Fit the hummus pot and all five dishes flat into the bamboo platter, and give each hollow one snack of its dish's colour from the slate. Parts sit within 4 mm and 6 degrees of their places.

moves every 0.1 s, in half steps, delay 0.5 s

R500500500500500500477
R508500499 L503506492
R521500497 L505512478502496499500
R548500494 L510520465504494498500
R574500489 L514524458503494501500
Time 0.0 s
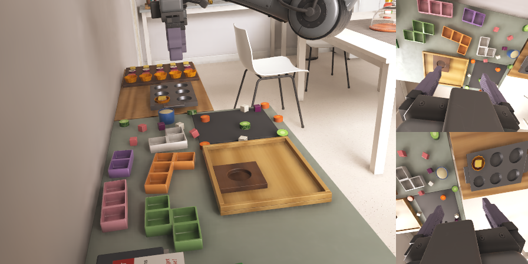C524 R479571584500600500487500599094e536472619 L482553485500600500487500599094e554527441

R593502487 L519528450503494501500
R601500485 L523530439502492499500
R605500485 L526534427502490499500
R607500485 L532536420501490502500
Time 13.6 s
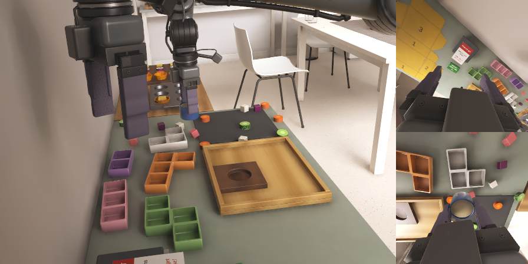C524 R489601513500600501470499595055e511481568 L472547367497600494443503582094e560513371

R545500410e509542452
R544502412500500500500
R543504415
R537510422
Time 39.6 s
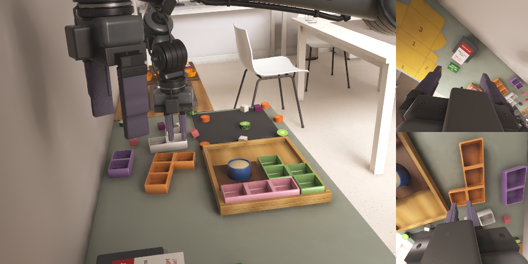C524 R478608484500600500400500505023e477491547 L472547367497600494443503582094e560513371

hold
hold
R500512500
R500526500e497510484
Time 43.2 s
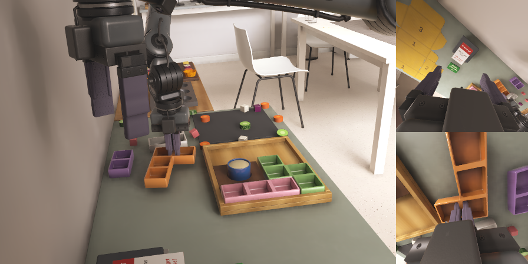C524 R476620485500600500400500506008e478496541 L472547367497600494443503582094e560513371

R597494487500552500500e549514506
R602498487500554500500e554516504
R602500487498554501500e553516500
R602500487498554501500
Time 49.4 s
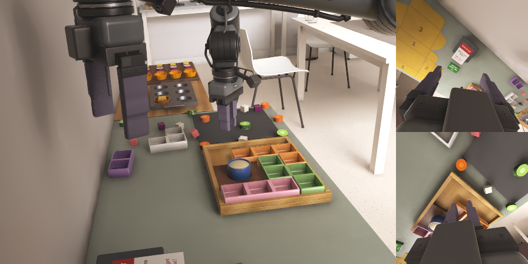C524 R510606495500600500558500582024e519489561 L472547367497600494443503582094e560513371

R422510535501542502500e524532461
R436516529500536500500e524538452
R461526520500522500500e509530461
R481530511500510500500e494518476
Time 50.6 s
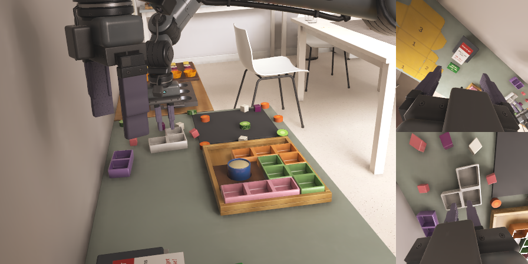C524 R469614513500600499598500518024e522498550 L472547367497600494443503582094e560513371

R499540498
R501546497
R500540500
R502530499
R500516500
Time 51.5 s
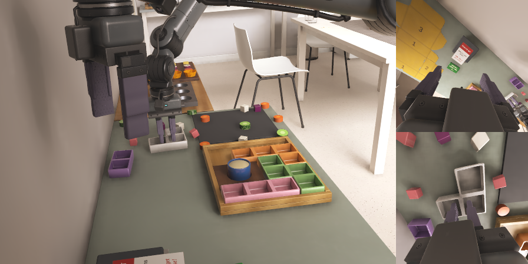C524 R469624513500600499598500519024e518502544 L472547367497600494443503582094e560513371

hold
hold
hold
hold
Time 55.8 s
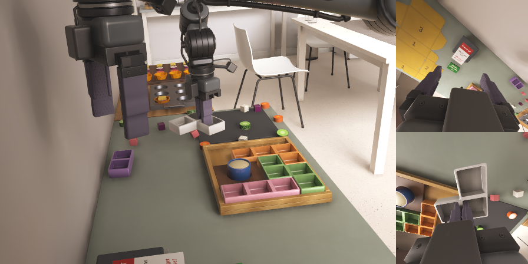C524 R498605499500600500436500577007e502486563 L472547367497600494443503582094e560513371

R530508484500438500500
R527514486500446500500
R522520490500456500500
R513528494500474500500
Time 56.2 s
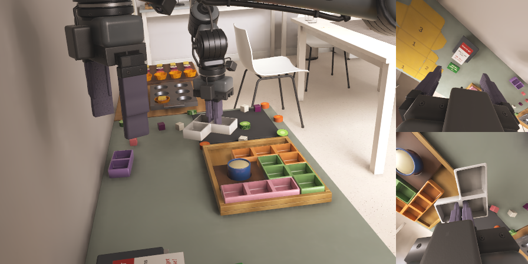C524 R506606496500600500405500533007e497488560 L472547367497600494443503582094e560513371

R505532498500490500500
R500524500
R498512501
hold
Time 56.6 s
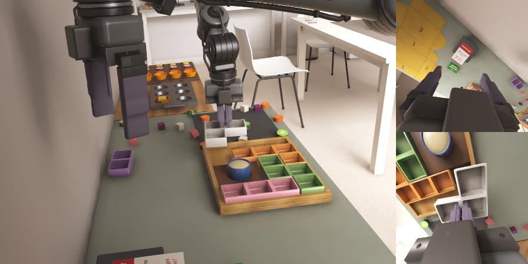C524 R511608493500600500400500495007e495490557 L472547367497600494443503582094e560513371

hold
hold
R500502500
R500506500
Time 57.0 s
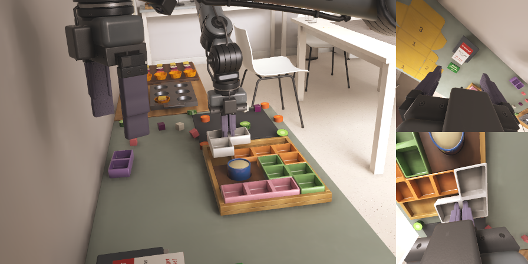C524 R512614493500600500401500487007e495494553 L472547367497600494443503582094e560513371

R500508500498500501500
R499510498
R500510500
R500510500
R500510500
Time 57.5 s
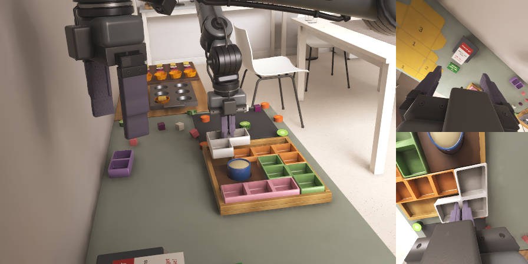C524 R512615493500600500401500487007e495494553 L472547367497600494443503582094e560513371

R500510500
R498510501
R500510500
R500510500
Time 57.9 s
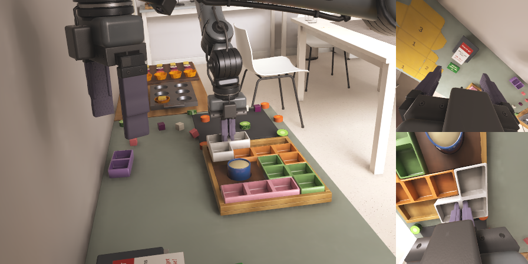C524 R512617493499600500401499487007e495495552 L472547367497600494443503582094e560513371

R500508500
R500508500
R500510500
R500508500
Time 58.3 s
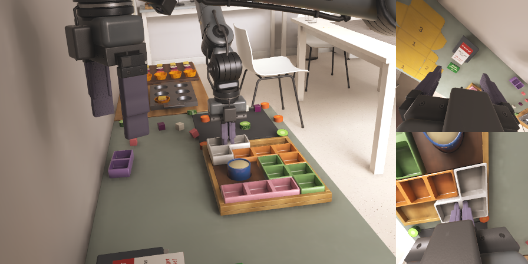C524 R512620493499600500401499487007e496496551 L472547367497600494443503582094e560513371

hold
R500498500
hold
hold
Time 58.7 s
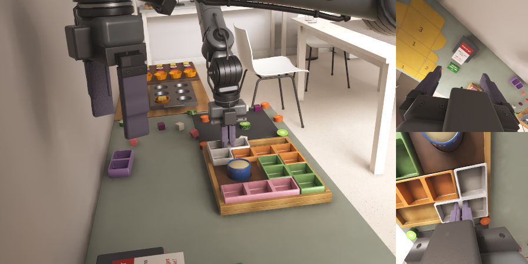C524 R512623493499600500401499487007e497498549 L472547367497600494443503582094e560513371

hold
hold
hold
R500500500500500500512
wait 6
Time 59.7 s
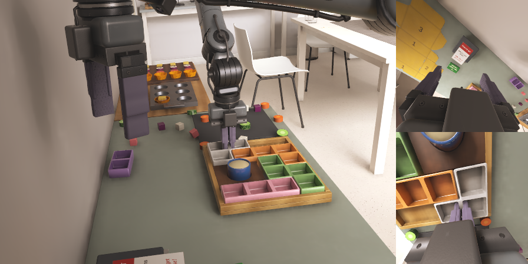C524 R512623493499600500401499487007e497498549 L472547367497600494443503582094e560513371

hold
R500488500
R498472501
R491452500500506500500
R479440498500514500504
R456444496499528498500
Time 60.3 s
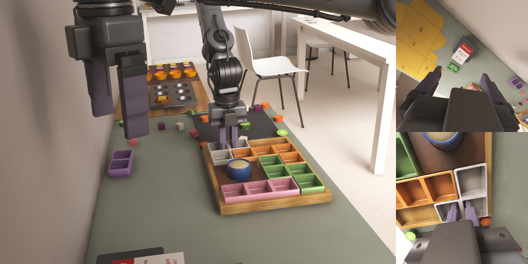C524 R512623493499600500401499487019e497498549 L472547367497600494443503582094e560513371

R432458496497544499500
R413474493498556501500
R410488490498560501500
R408496491498562501500
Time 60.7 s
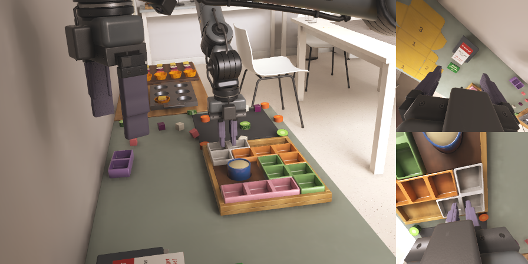C524 R511615492499600500400499490019e495493554 L472547367497600494443503582094e560513371

R406500492498562501500e496512486
R406500492498562501500
R404500491498562501500
R406500492498562501500
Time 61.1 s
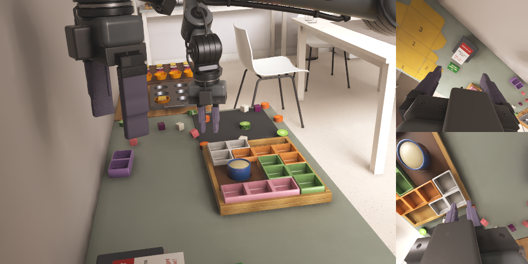C524 R497607491499600499402500520023e495490558 L472547367497600494443503582094e560513371

R406500492499562503500
R406502492501560502500
R409504493500558500500
R418510493499554503500
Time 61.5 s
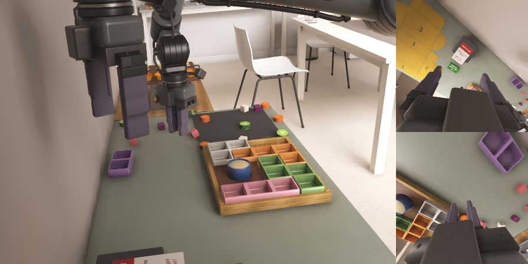C524 R477606489498600498422500563023e494492555 L472547367497600494443503582094e560513371

R432518496499546503500
R454526496501528502500
R477530497501512502500
R493522499500504500500
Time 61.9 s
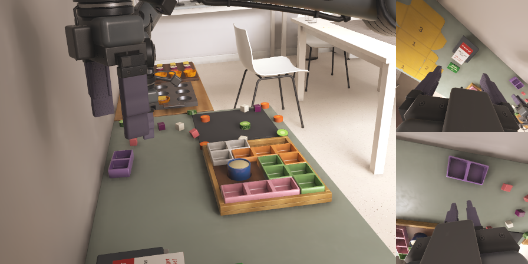C524 R453607487496600499465500594023e494500544 L472547367497600494443503582094e560513371

R498510501
hold
hold
hold
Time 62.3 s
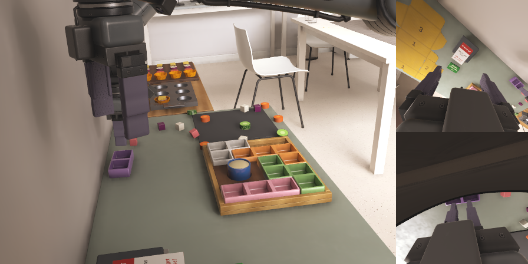C524 R440611486495600500494500600023e491504536 L472547367497600494443503582094e560513371

R500514500500500504500
R500528500499500507500
R501540497499500507500
R497546497501500506500e487506475
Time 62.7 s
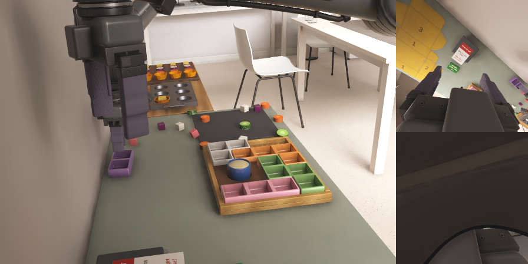C524 R440613486495600500495500600023e491504535 L472547367497600494443503582094e560513371

R495540498
R494528501
R498516501
hold
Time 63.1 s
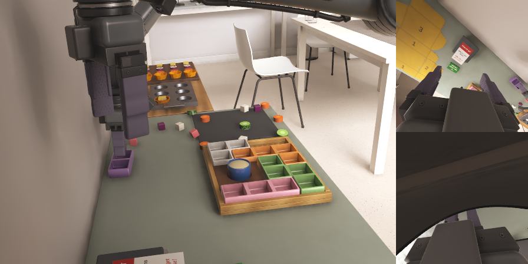C524 R440618486492600499495500600023e491504535 L472547367497600494443503582094e560513371

hold
R500498500500500500496
hold
hold
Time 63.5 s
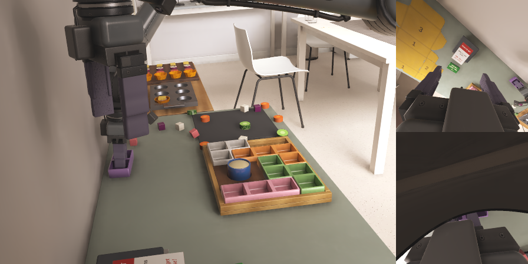C524 R439626486490599500495500600023e488506529 L472547367497600494443503582094e560513371

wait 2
R500500500500500500496
hold
R500500500500500500496
hold
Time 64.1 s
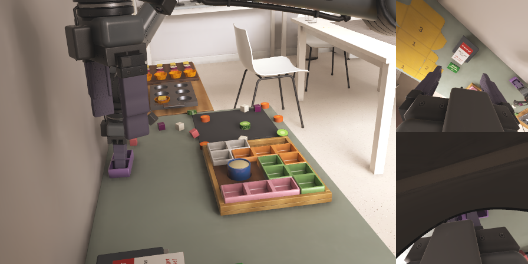C524 R439626486490599500495500600023e488506529 L472547367497600494443503582094e560513371

R500500500500500500497
hold
R500500500500500500497
hold
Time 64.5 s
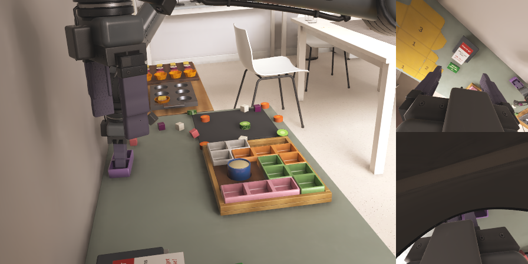C524 R439626486490599500495500600015e488506529 L472547367497600494443503582094e560513371

hold
hold
hold
R503488501
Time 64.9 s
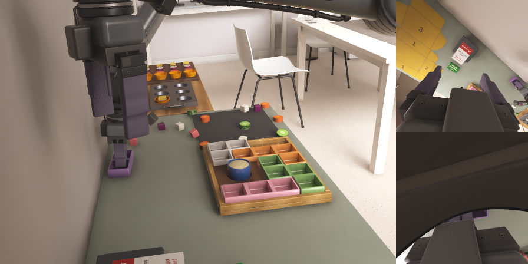C524 R439626486490599500495500600008e488506529 L472547367497600494443503582094e560513371

R503474501
R505454502
R511438500500498500500
R528434503500490500500
R546440504500482500500
R566456505500470500500
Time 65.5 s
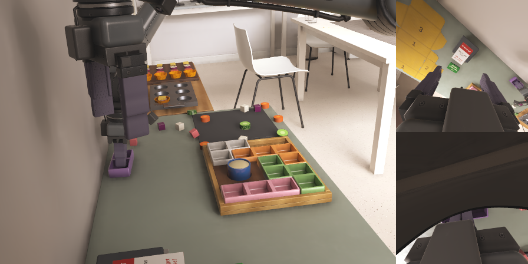C524 R439624486490599499494500600007e489505531 L472547367497600494443503582094e560513371

R582470507500462500500
R594484510500456500500
R602494511499452498500
R603500510499452498500e500468539
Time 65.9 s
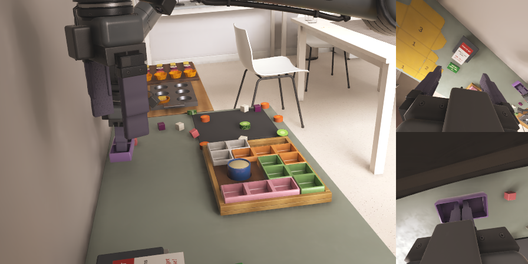C524 R444611486489599499489500599007e494501543 L472547367497600494443503582094e560513371

R603500510500450500500
R602500511500450500500
R603500510499452498500
R603500510500452500500
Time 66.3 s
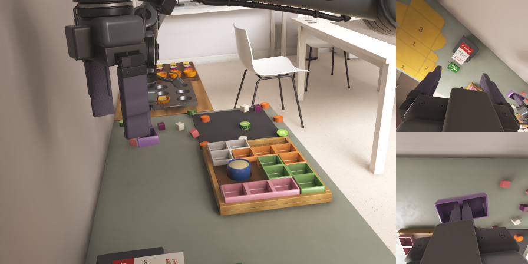C524 R463605488490599496460500592007e498494554 L472547367497600494443503582094e560513371

R603500510500450500500
R604500512500450500500
R602500511500450500500
R603500510500450500500
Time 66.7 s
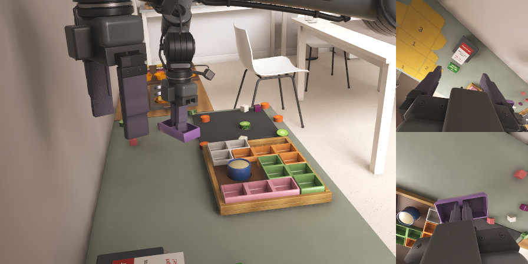C524 R486605491493599493428500570007e499488561 L472547367497600494443503582094e560513371

R601500509500452500500
R594504510500456500500
R586508510500460500500e513516485
R571518507500466500500
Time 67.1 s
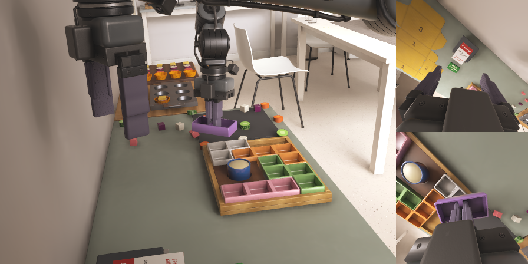C524 R506605493495599491409500542007e501487562 L472547367497600494443503582094e560513371

R551528501500476500500
R528532498500488500500
R508532499
R499522498
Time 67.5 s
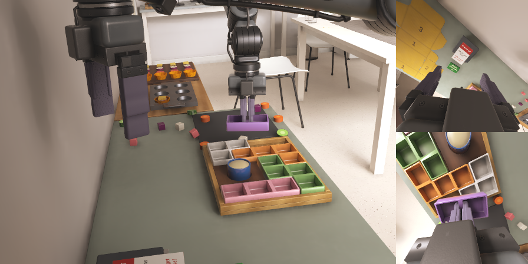C524 R528606495499599490400500507007e505488562 L472547367497600494443503582094e560513371

R497510499
hold
R500500500
hold
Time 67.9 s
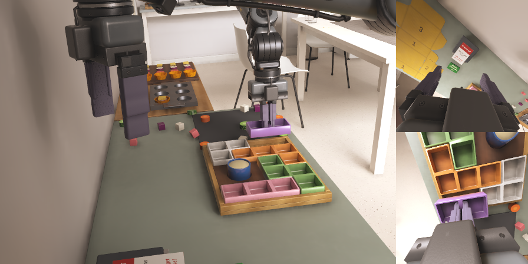C524 R540612496501599490401499488007e509494556 L472547367497600494443503582094e560513371

hold
hold
R501504502
R499508503
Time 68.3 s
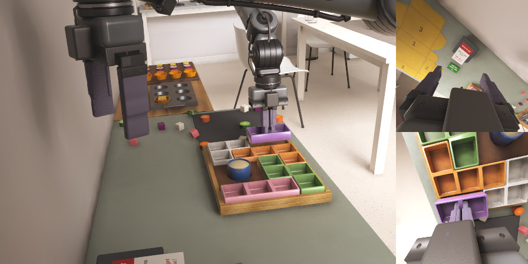C524 R540614496501599490401500488007e509495555 L472547367497600494443503582094e560513371

R500510500
R500510500
R500510500
R498510501
R499510498
R500512500
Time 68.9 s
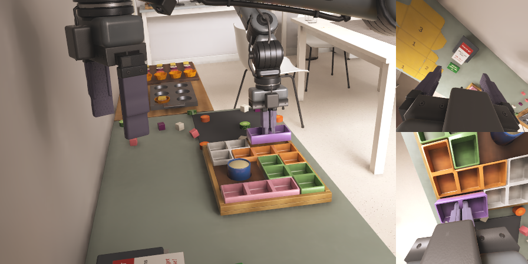C524 R540616496501599490401500488007e509495555 L472547367497600494443503582094e560513371

R500510500
R498510501
R500510500
R500510500
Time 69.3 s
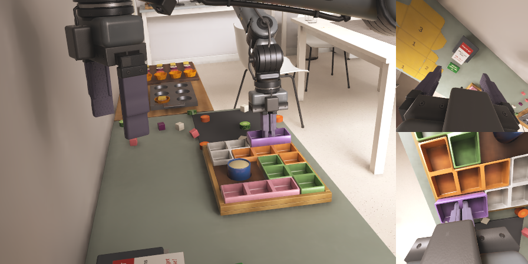C524 R540618496501599490401500488007e510496553 L472547367497600494443503582094e560513371

R500510500
R500510500
hold
R500500500
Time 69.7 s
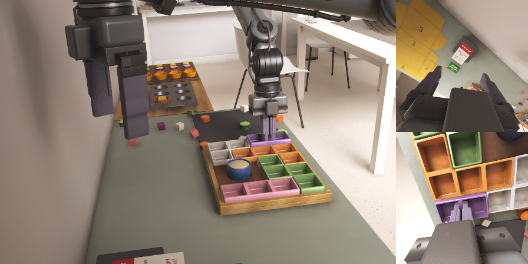C524 R540621496501599490401499488007e511497552 L472547367497600494443503582094e560513371

hold
hold
hold
hold
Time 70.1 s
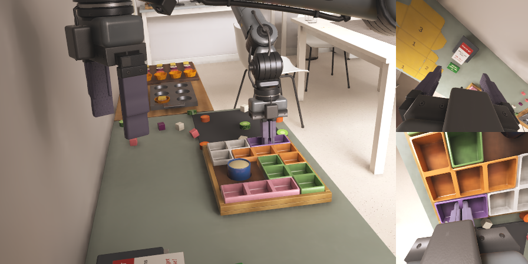C524 R540623496501599490401500488007e511498551 L472547367497600494443503582094e560513371

hold
R500500500500500500512
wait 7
R501488502
R500472504
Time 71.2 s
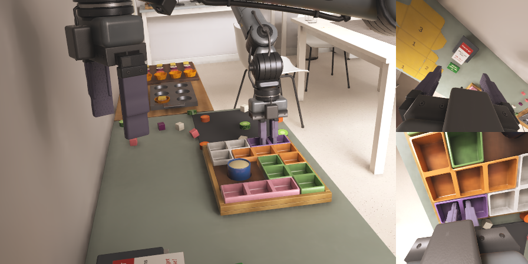C524 R540623496501599490401500488019e511498551 L472547367497600494443503582094e560513371

R499452513500504500500
R499440522500510500512
R501446546500524500500
R502458567503538501500
R504472586504550500500
R502484596504556498500
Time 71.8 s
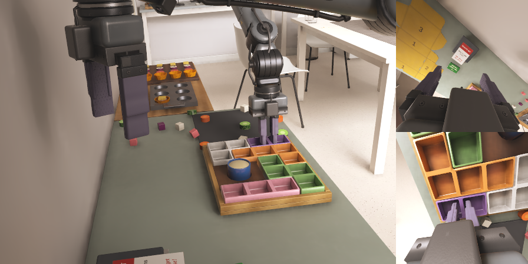C524 R540620496501599490401500488019e510497553 L472547367497600494443503582094e560513371

R501494600504558498500
R501500600504560500500
R503500599504562498500e502468523
R504500601503562497500e498468521
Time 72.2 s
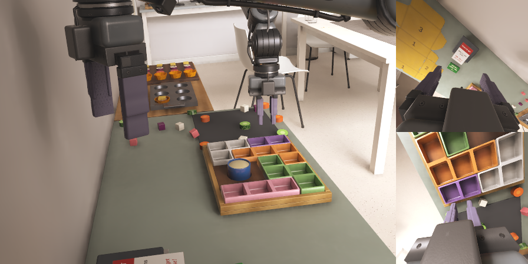C524 R540608506499600491400500506031e510487563 L472547367497600494443503582094e560513371

R504500601503562497500e502470519
R505500599503560497500e503472516
R504502597503560497500e504478514
R503504593503558497500e507482510
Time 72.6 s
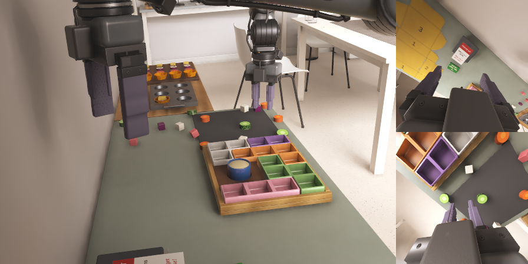C524 R540606528497600495413500549031e512478571 L472547367497600494443503582094e560513371

R504510582501550497500e509492505
R504516568501542497500
R502526543501528497500
R502530519500512500500
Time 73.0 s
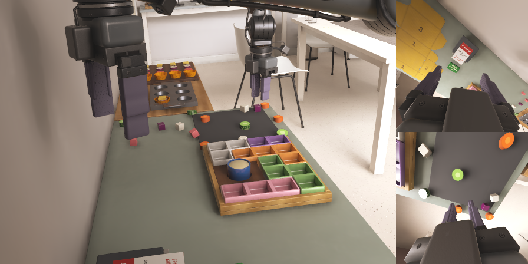C524 R541606550498600498445500583031e512471575 L472547367497600494443503582094e560513371

R499524503500504500500
R500512500
hold
hold
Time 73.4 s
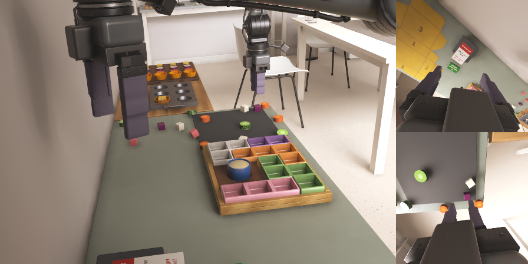C524 R542608569500600500481500598031e514469576 L472547367497600494443503582094e560513371

R502500499
hold
R500502500
R500510500
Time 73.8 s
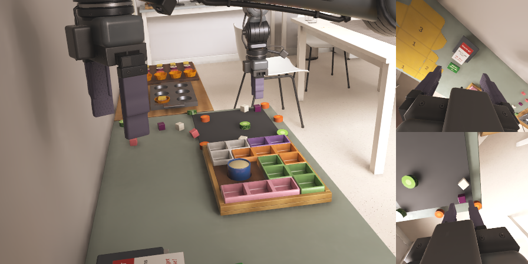C524 R542613571500600500487500599031e516472574 L472547367497600494443503582094e560513371

R500520500
R501532497500498500500
R499540498500498500497
R501536497500498500500
R500526500
R500512500
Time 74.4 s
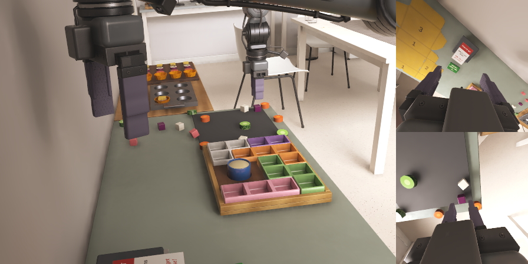C524 R542615572500600500487500599031e517474573 L472547367497600494443503582094e560513371

R498502501500500500497
R500500500
R500500500500500500497
hold
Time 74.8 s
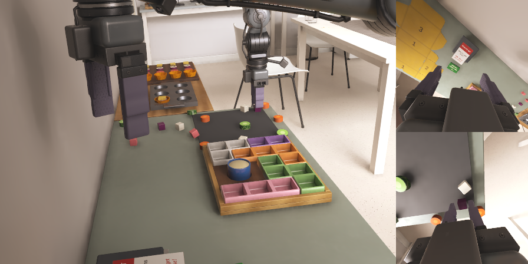C524 R542622571500600500485500599031e520480569 L472547367497600494443503582094e560513371

R500500500500500500497
hold
hold
hold
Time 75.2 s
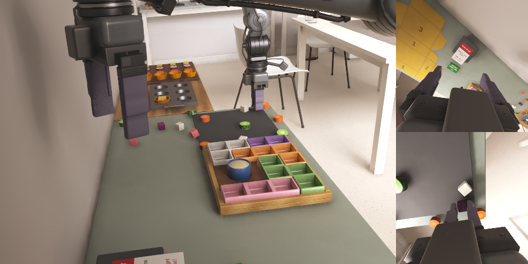C524 R542624571500600500485500599025e520481568 L472547367497600494443503582094e560513371

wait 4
R500488500
R500472500
R499452498
R500438485
R502440462
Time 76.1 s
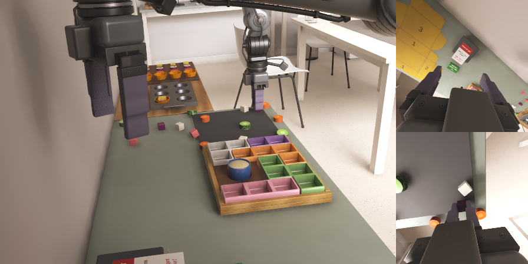C524 R542624571500600500485500599021e520481568 L472547367497600494443503582094e560513371

R504454437e478472514
R505472414e488494503
R505486404500502500500e500508496
R509494397
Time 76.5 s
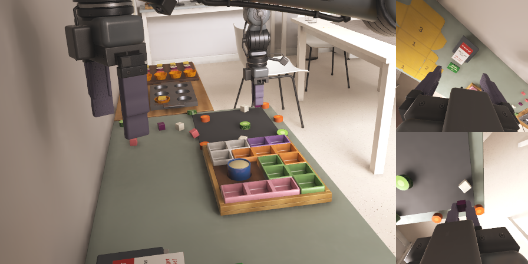C524 R542616570500600500485500599021e517473574 L472547367497600494443503582094e560513371

R508498396
R506500396
R505502395498502501500
R506502396
